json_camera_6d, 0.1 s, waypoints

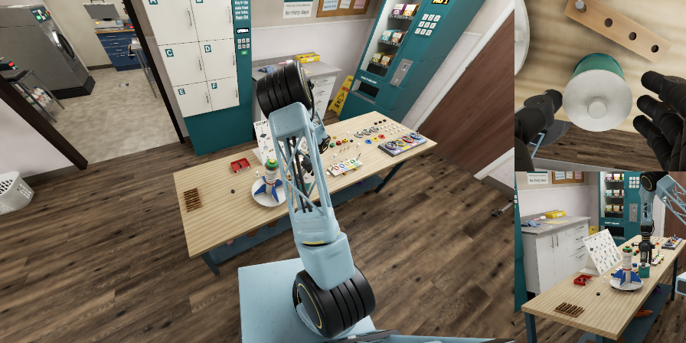R 297 34 1033, 0 67 74, 82 -43 39, 88, tips 0 -57 176, 30 55 178, 0 55 178, -30 55 178. Base. Camera 876, 0 -68 -73
{"arm": {"position": [0.297, 0.034, 1.033], "rotation": [-0.577, -0.603, 0.551, 0.817, -0.429, 0.386], "gripper": 0.088, "thumb": [0.000, -0.057, 0.176], "index": [0.030, 0.055, 0.178], "middle": [0.000, 0.055, 0.178], "ring": [-0.030, 0.055, 0.178]}, "base": [0.000, 0.000, 0.000]}

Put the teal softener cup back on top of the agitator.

{"arm": {"position": [0.297, 0.049, 1.049], "rotation": [-0.577, -0.605, 0.549, 0.817, -0.430, 0.384], "gripper": 0.081, "thumb": [0.000, -0.055, 0.176], "index": [0.030, 0.049, 0.178], "middle": [0.000, 0.049, 0.178], "ring": [-0.030, 0.049, 0.178]}, "base": [0.000, 0.000, 0.001]}
